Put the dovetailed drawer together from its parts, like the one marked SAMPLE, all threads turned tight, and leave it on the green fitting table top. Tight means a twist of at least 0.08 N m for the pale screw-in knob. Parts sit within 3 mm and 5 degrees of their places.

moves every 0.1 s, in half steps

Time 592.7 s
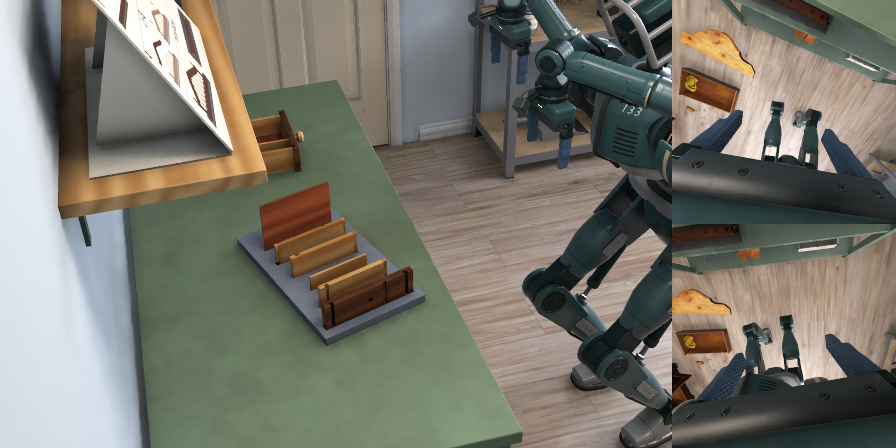C536 R584758745500600500464500593110e597722817 L593765667500600499464501593110e656724629

hold
R500496500 L500496500
R500488500e500488500 L500488500e500488500
R500474500e500472500 L500474500e500472500
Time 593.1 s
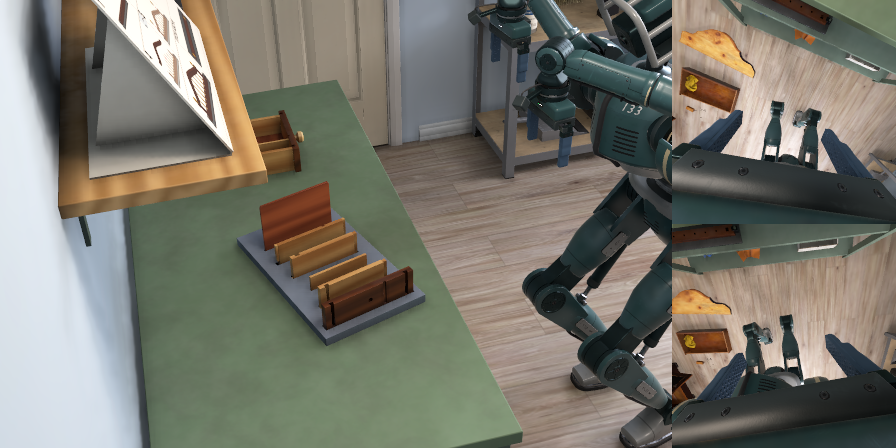C536 R584757745500600500464500593110e597721817 L593764667500600499464501593110e656724629

R500462500e500460500 L500462500e500460500
R500452500e500456500 L500452500e500456500
R500446500e501454497 L500446500e499454503
R500450500e501454497 L500450500e499454503
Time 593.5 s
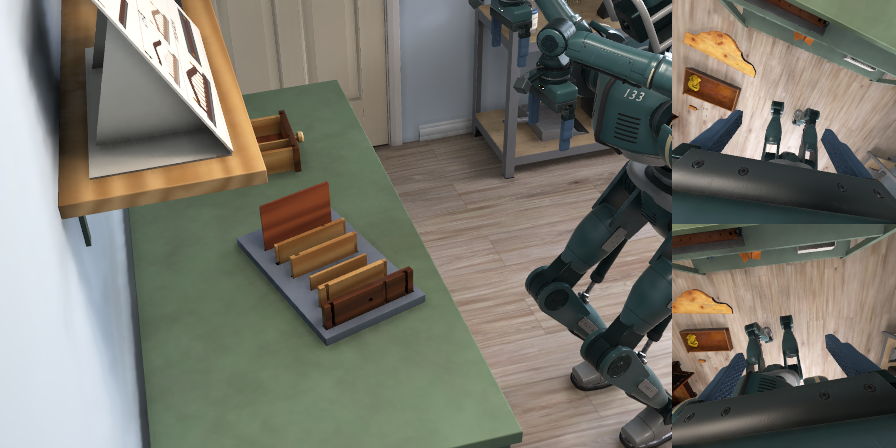C536 R584746745500600500464500593110e597712816 L593753667500600499464501593110e656715629

R500456500e500456500 L500456500e500456500
R500456500e500456500 L500456500e500456500
R500454500e500456500 L500454500e500456500
R500456500e500456500 L500456500e500456500
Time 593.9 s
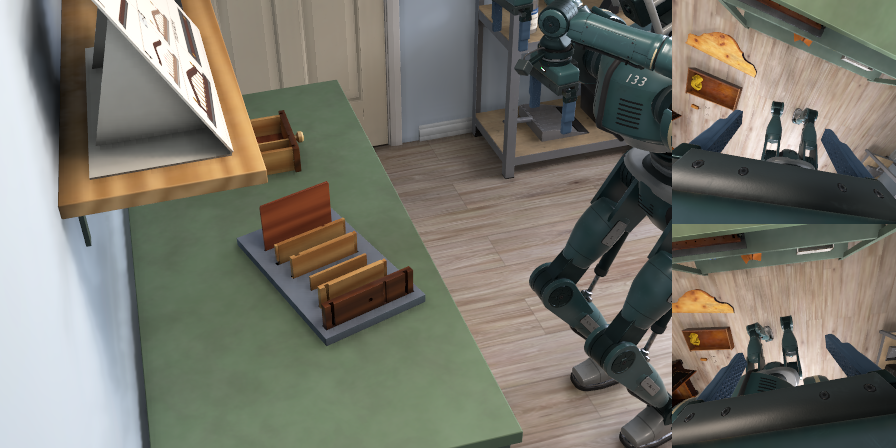C536 R584737745500600500464500593110e597703816 L593745667500600499464501593110e656705629

R500458500e500456500 L500458500e500456500
R500460500e500456500 L500460500e500458500
R500458500e500458500 L500458500e500458500
R500458500e500458500 L500458500e500458500
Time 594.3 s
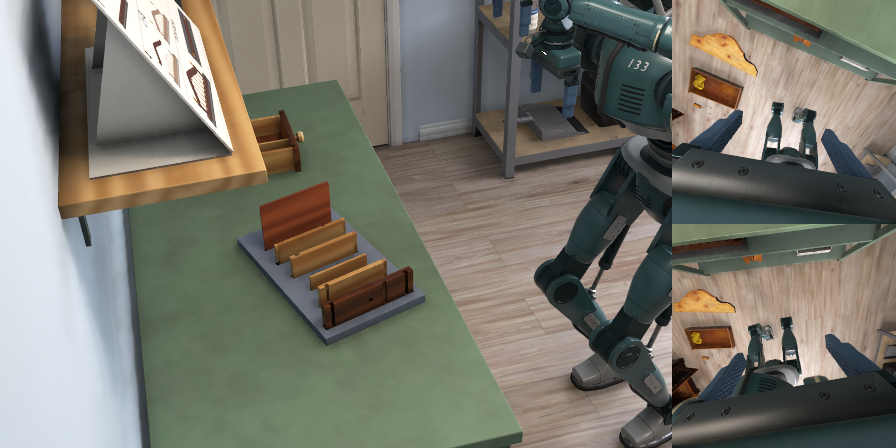C536 R584728745500600500464500593110e597694816 L593736667500600499464501593110e656696629

R500458500e500458500 L500458500e500458500
R500458500e500458500 L500458500e500458500
R500462500e498460501 L500464500e499460498
R500474500e498464504 L500474500e500464496
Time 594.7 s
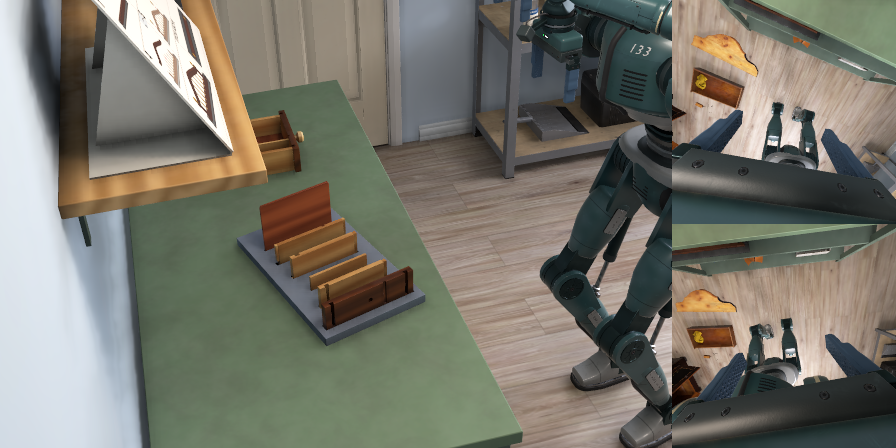C536 R584719745500600500464500593110e597685816 L593727668500600499464501593110e656688629

R500488500 L500488500e501478497
hold
hold
hold
hold
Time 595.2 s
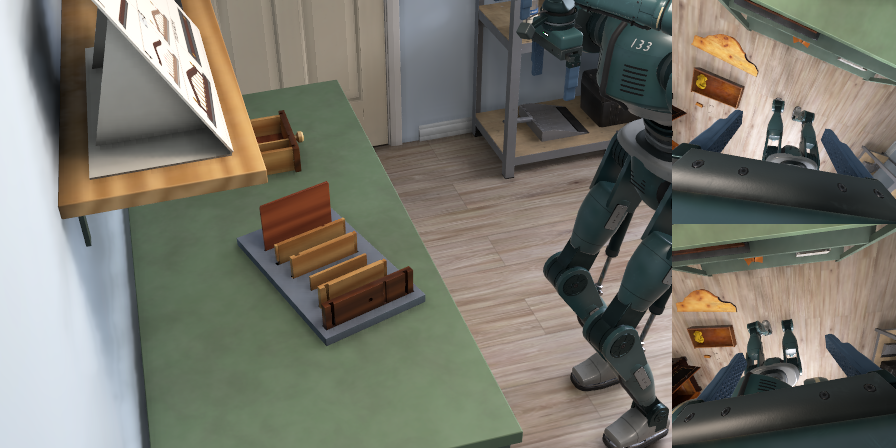C536 R584718745500600500464500593110e597683817 L593726667500600499464501593110e656685629

hold
B503501501
B511504504
B520509507
B530513510
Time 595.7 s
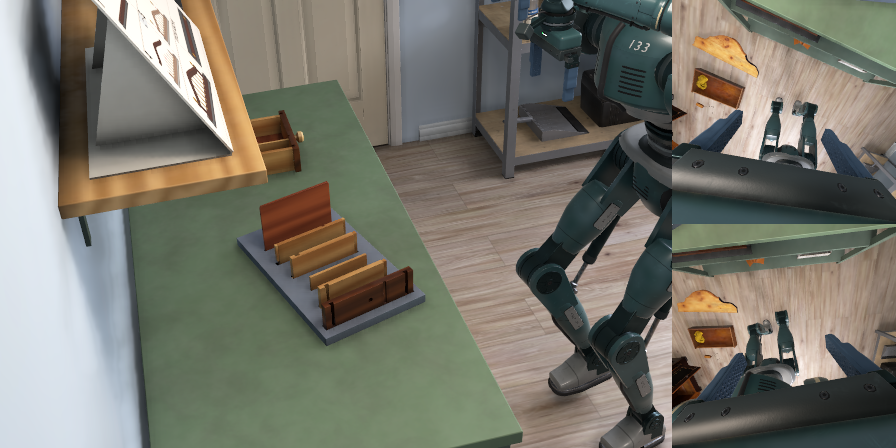C536 R582718743499600500463500593110e593682813 L592726666500600499464501593110e654685626

B538517513
B546520515
B551522517
B556524519
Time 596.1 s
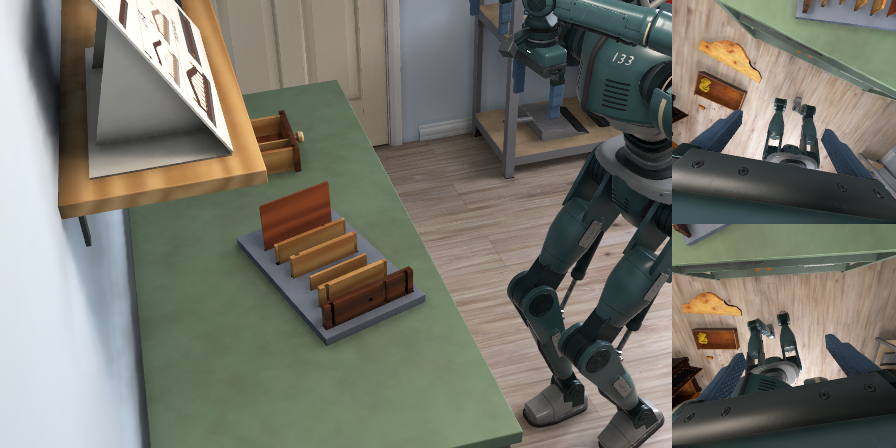C536 R569718726500600500460500592110e576683796 L581726649500600499460501592110e644685611

B561527521
B564529522
B565529523
B565528523
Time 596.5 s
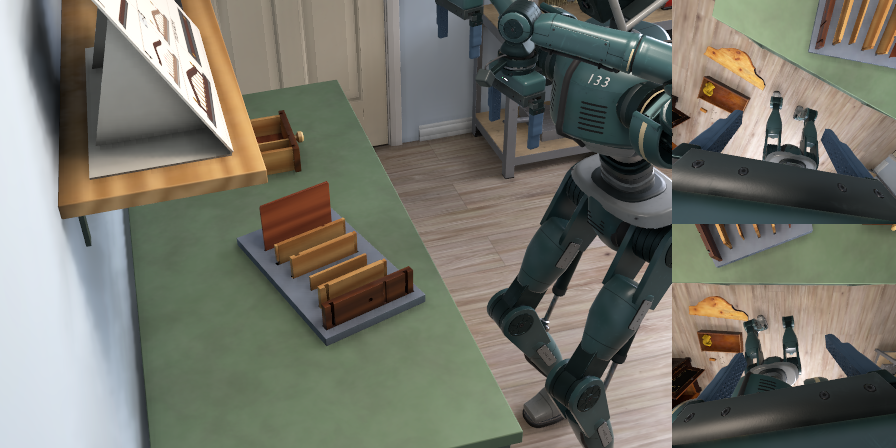C536 R549718700500600500454500589110e552682769 L567726624500600499455501589110e632685589

B564528522
B561527521
B557525520
B552523518
